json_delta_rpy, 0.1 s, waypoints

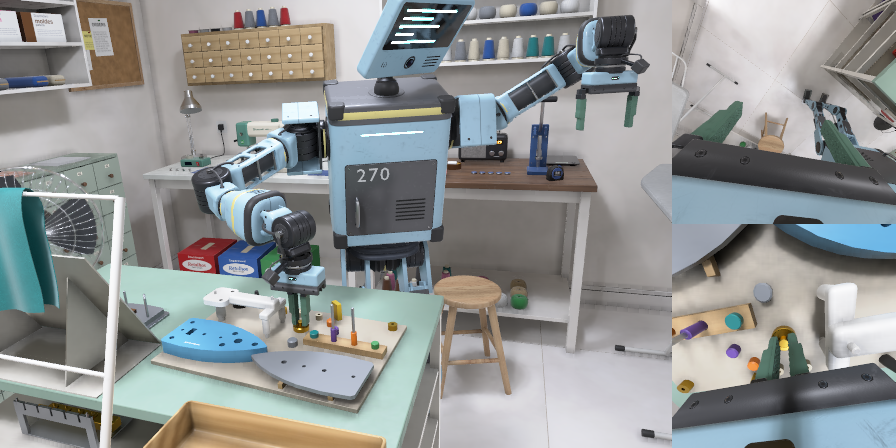R 507 -277 916, 0 -1 -100, -41 -91 0, 13. L 315 485 1271, 0 0 -100, 0 -100 0, 110. Base. Camera 1521 -241 1460, -95 5 -31, 7 100 -5

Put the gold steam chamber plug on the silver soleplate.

{"right": {"position": {"x": -0.6, "y": 0.0, "z": 51.2}, "rotation": {"roll": 0.4, "pitch": 0.3, "yaw": 0.1}, "grip": 0.00}, "left": {"position": {"x": 0.1, "y": 0.4, "z": 0.6}, "rotation": {"roll": 0.1, "pitch": 0.0, "yaw": -0.1}}, "base": {"forward": -0.1, "left": 0.4, "turn_left": 0.0}}
